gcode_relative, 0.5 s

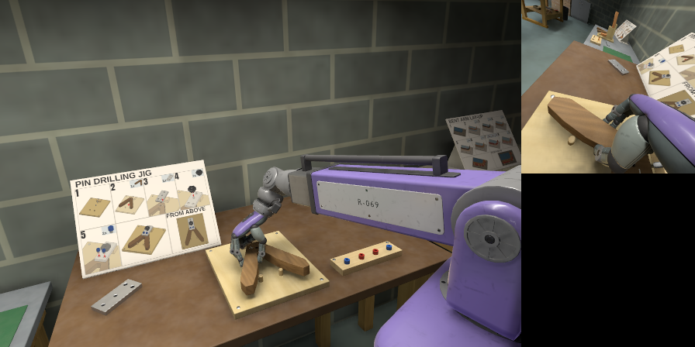R 593 48 55, -23 7 -97, 63 77 -10, 32, tips 16 23 122, 24 70 123, 6 69 123, -8 29 64, -17 31 56. Base. Camera -18 479 541, 74 -60 -31, -64 -76 -7

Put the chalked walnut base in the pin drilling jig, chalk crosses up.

G91 G1 X0.3 Y-0.3 Z-10.4 A0.0 B0.0 C0.0 S17.0
